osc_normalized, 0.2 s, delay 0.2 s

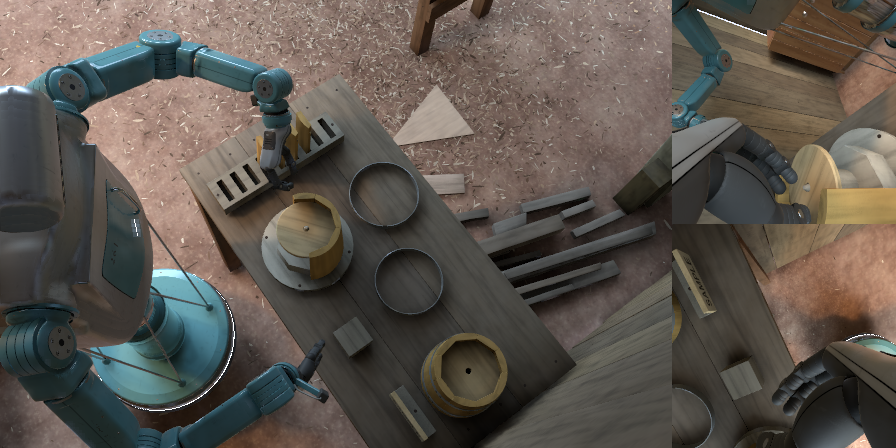R 505 -230 231, 55 72 -42, -26 -33 -91, 29, tips 15 24 124, 21 69 125, 4 69 125. L 466 179 227, 42 -28 -87, 48 88 -5, 23, tips 16 -28 125, 21 -65 126, 4 -65 125. Base. Camera 498 -487 1683, 4 35 -94, 100 -8 2

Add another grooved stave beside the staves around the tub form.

[0.000, 0.000, 0.000, 0.000, 0.000, 0.000, 0.38, 0.000, 0.000, 0.000, 0.000, 0.000, 0.000, 0.000, 0.000, 0.000, -0.112, 0.235, -0.061, -0.067, -0.045, -0.215, 0.52, 0.000, 0.000, 0.000, 0.000, 0.000, 0.000, 0.000, 0.000, 0.000, 0.000, 0.000, 0.000]
